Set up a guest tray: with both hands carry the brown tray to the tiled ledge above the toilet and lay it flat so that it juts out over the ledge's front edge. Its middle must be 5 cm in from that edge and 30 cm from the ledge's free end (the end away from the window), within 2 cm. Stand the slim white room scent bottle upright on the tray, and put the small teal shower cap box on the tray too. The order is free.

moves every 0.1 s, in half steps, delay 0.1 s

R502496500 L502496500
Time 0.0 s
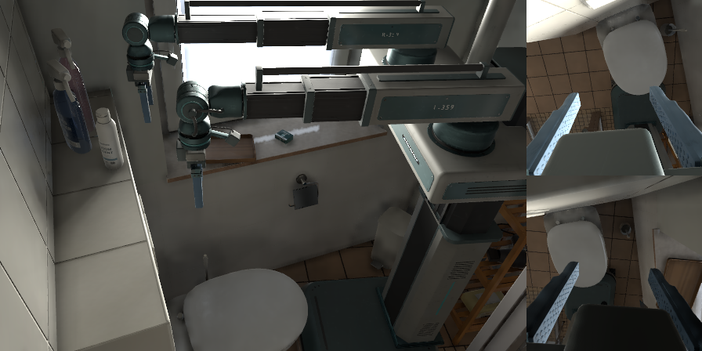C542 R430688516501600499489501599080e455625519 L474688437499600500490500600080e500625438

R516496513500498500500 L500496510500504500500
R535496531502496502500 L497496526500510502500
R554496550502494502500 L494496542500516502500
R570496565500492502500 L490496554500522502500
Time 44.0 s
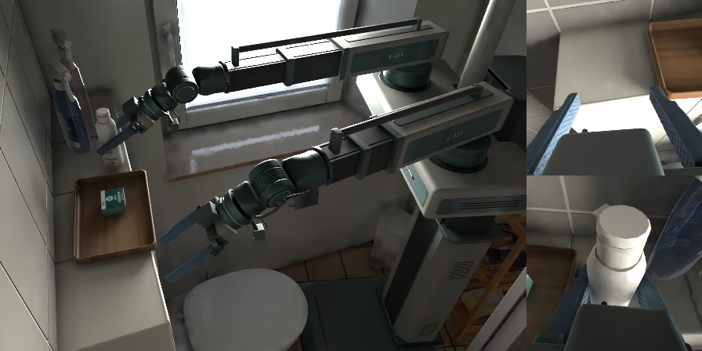C542 R414671456421556476471500596042e487636481 L465674377423559477472500596080e536636403

R502496502500500500497
hold
hold
hold
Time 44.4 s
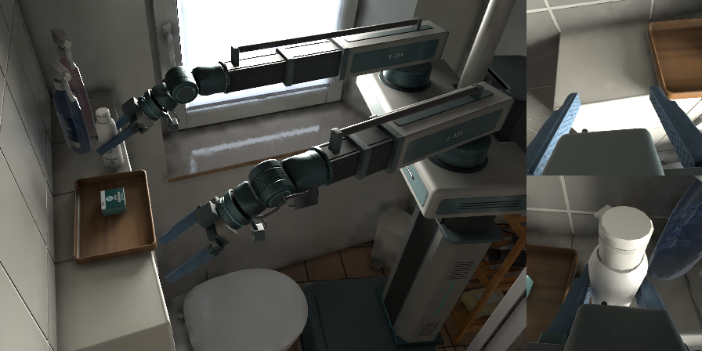C542 R414671456421556476471500596042e487636481 L465674377423559477472500596080e536636403

R506484502498500506500
R510468504495500514500
R516454503493500522500
R522444493493500526500 L504496502
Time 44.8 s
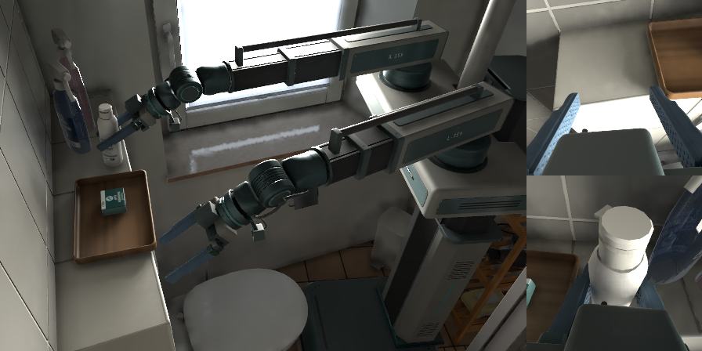C542 R415667456417549475471500596042e489636482 L465674377423559477472500596080e536636403

R528452461493496522500
R531466427495494514500
R529482411498494508500
R528492405500492502500
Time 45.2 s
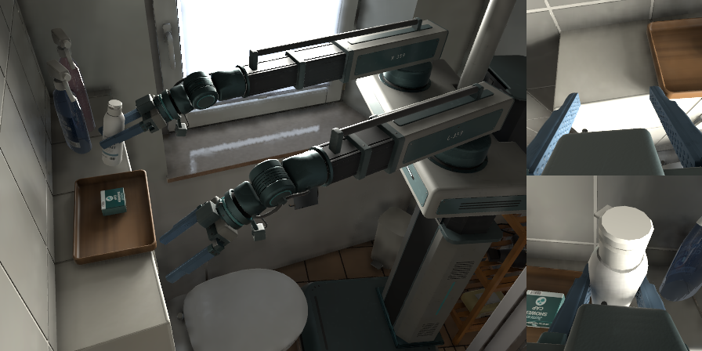C542 R421659442412536470468500595042e499636473 L465674377423559477472500596080e536636403

R528496405500492500500
R530496405500492500500
R530496405500492500500
R528498405500492500500
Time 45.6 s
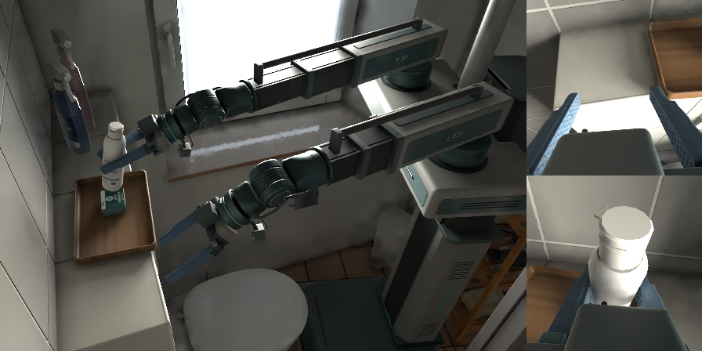C542 R427659420414536465463500593042e502636457 L465674377423559477472500596080e536636403

R523508411502492494500
R517522419504494488500
R504534450507496482500
R495540480509498478500
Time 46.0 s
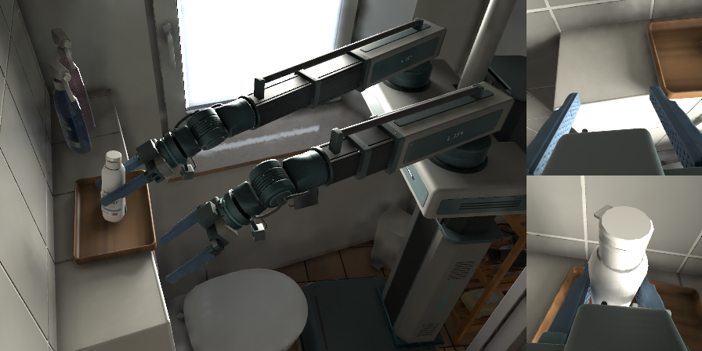C542 R430664403418544463459500591042e500636443 L465674377423559477472500596080e536636403

R492534500507500482500
R496522502504500488500
R500508502502500494500
R502500502502500498500
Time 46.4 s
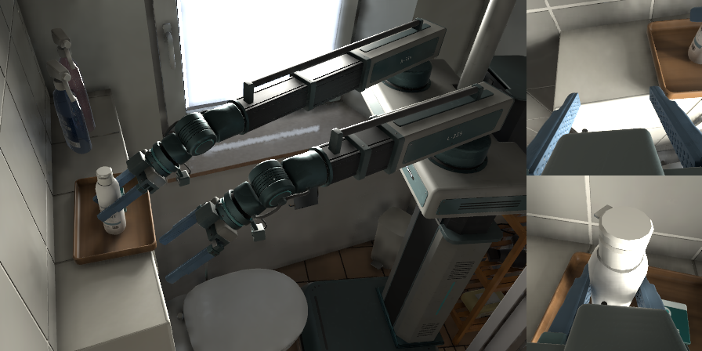C542 R428670402423553465459501591042e496636440 L465674377423559477472500596080e536636403

hold
hold
R502496504500500500529
hold
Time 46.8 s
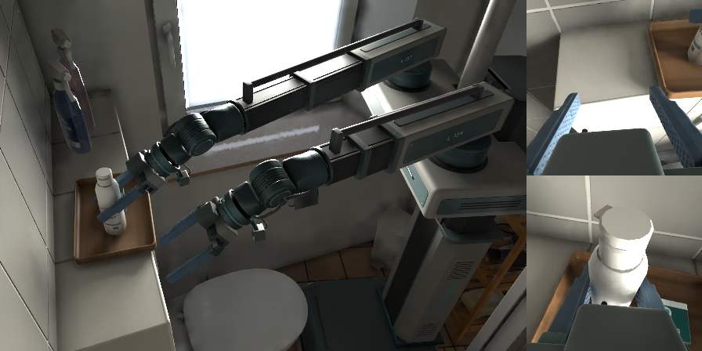C542 R428670402423554465458500591042e496636440 L465674377423559477472500596080e536636403

hold
hold
hold
hold
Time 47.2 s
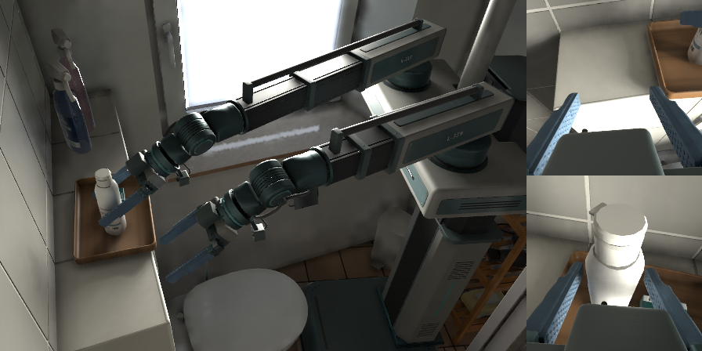C542 R428670402423554465458500591071e496636440 L465674377423559477472500596080e536636403

R506496504
R524496511
R547496522500500500505
R567496533
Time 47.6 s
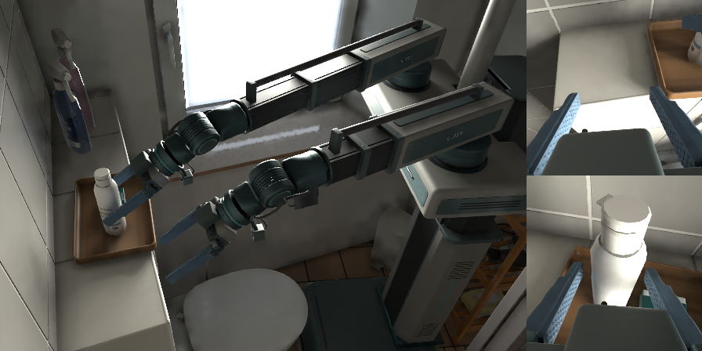C542 R433670404423554465458500591071e501636443 L465674377423559477472500596080e536636403

R579496537500500500508
R579496537
R575496535
R561496528
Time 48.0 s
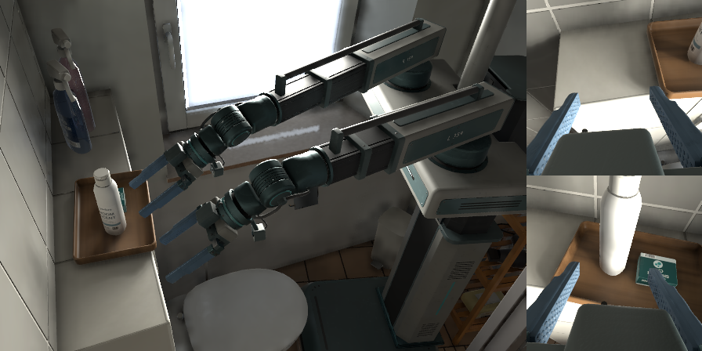C542 R450670412423554465458500591079e517636451 L465674377423559477472500596080e536636403

R545498522
R524498513
hold
hold
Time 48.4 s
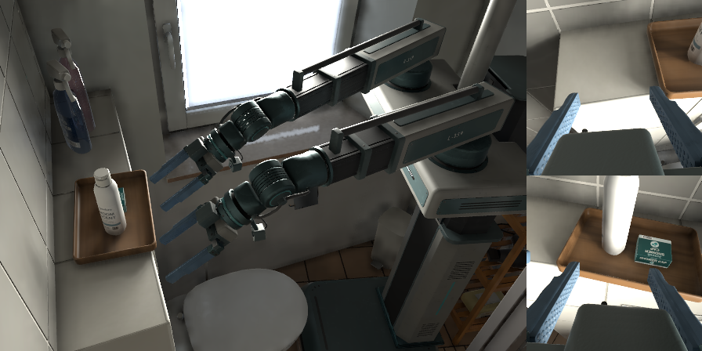C542 R456670415423554465458500591079e522636454 L465674377423559477472500596080e536636403

hold
R504496502
hold
hold
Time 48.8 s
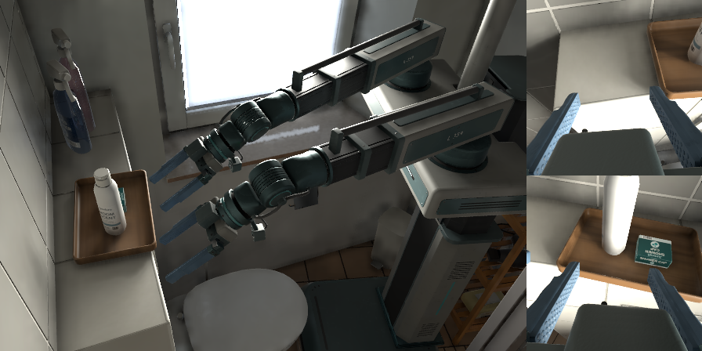C542 R456670415423554465458500591079e522636454 L465674377423559477472500596080e536636403

hold
hold
hold
hold
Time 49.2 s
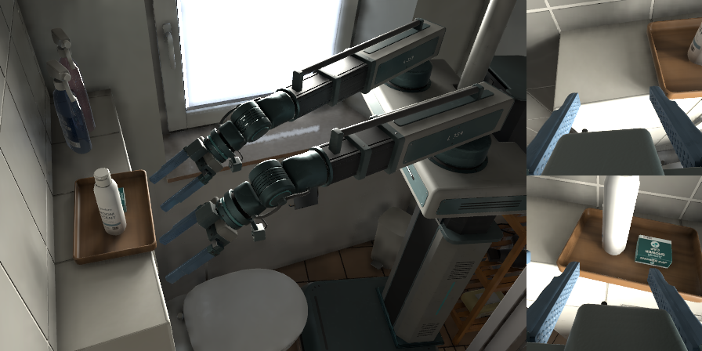C542 R456670415423554465458500591079e522636454 L465674377423559477472500596080e536636403

hold
hold
hold
hold
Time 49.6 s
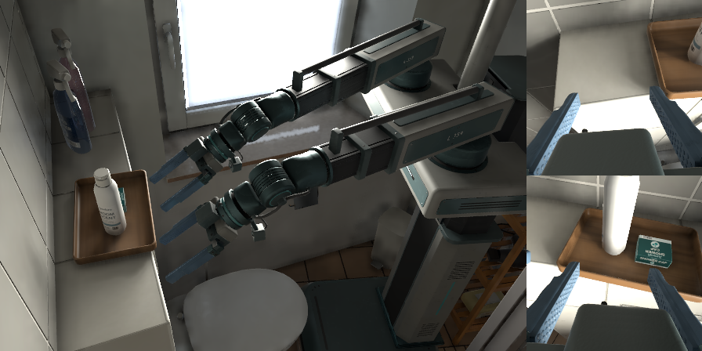C542 R456670415423554465458500591079e522636454 L465674377423559477472500596080e536636403

done
